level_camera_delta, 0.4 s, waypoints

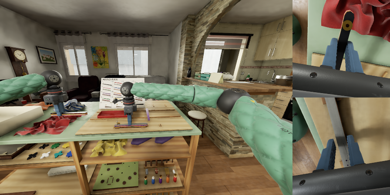R -101 323 542, 0 100 0, -8 0 100, 23. L -515 262 539, 0 100 0, -8 0 100, 16. Camera 372, 0 29 96, 100 0 0

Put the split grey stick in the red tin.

R500506500500499501500 L500501500500500500495
